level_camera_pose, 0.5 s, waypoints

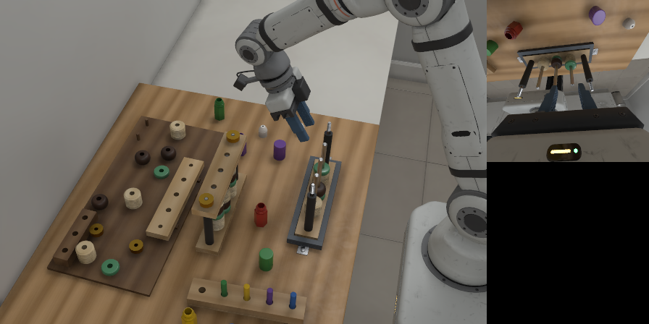R 125 895 953, 46 88 -14, 29 1 96, 40. Base. Camera 1082, -1 72 69, 100 1 0
R531724488546588486529501596040 B500500500

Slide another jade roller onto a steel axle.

R488721465538587469564500577045
